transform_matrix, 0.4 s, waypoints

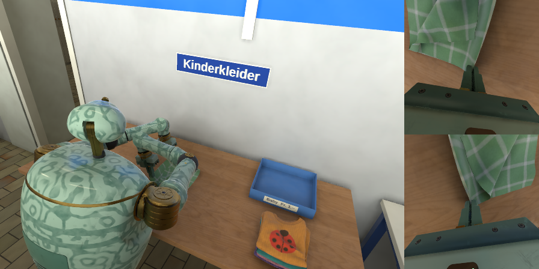R 456 62 847, 1 -23 -97, 0 -97 23, 3. L 638 62 847, 1 -24 -97, -1 97 -24, 3. Base. Camera -309 -522 1665, 80 33 -51, 41 -91 6
right matrix: 1.000 0.003 0.012 0.456 0.005 -0.973 -0.230 0.062 0.011 0.230 -0.973 0.847; gripper: 0.003
left matrix: -1.000 -0.006 0.007 0.638 -0.008 0.971 -0.240 0.062 -0.005 -0.240 -0.971 0.847; gripper: 0.003
base: 0.000 0.000 0.000

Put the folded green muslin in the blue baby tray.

right matrix: 1.000 0.005 0.025 0.445 0.006 -1.000 -0.014 -0.008 0.025 0.014 -1.000 0.987; gripper: 0.002
left matrix: -1.000 -0.003 0.010 0.628 -0.005 0.973 -0.229 -0.004 -0.009 -0.229 -0.973 0.984; gripper: 0.001
